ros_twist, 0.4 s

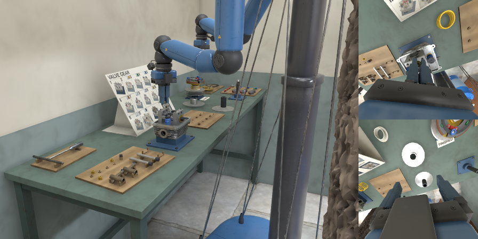R 562 -394 265, 0 0 -100, 0 -100 0, 94. L 377 170 174, 0 1 -100, -39 -92 -1, 9. Base. Camera -435 1143 484, 58 -76 -30, -80 -60 0

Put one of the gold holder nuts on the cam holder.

right_twist: {linear: {x: 0.000, y: 0.000, z: 0.000}, angular: {x: 0.00, y: 0.00, z: 0.00}}
right_gripper: {position: 0.094}
left_twist: {linear: {x: -0.002, y: -0.022, z: -0.022}, angular: {x: 0.00, y: -0.01, z: 0.04}}
left_gripper: {position: 0.000}
cmd_vel: {linear: {x: 0.000, y: 0.000}, angular: {z: 0.000}}
